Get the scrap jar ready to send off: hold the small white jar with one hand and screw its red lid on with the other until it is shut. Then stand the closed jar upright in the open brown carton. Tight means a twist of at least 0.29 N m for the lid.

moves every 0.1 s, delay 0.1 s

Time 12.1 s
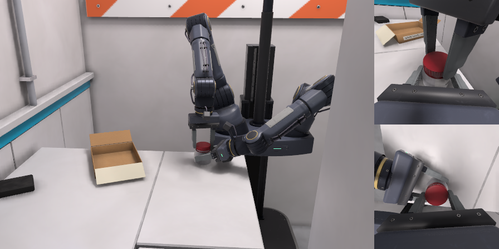C522 R515640540500600500400500503056e512533601 L512650541417540539542500591066e624582535

R500500500499552500500
R500500500499550500500
R500500500499551500500
R500500500499550500500
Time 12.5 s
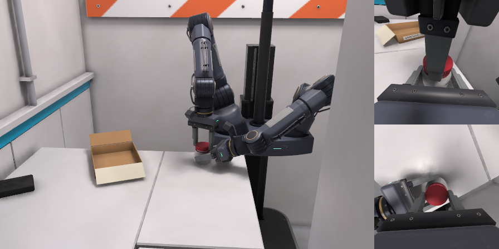C522 R515640540500600500427500568056e514532601 L512650541417540539542500591066e624582535

R500500500499551500500
R500500500500551500500
R500500500500549500500
R500500500499546501500
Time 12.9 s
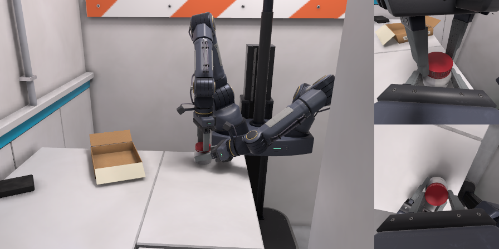C522 R515640540501600501489500599056e517531600 L512650541417540539542500591066e624582535

R500500501499541501500
R500500501499534500500
R500500500499529500500
R500501500500527500500
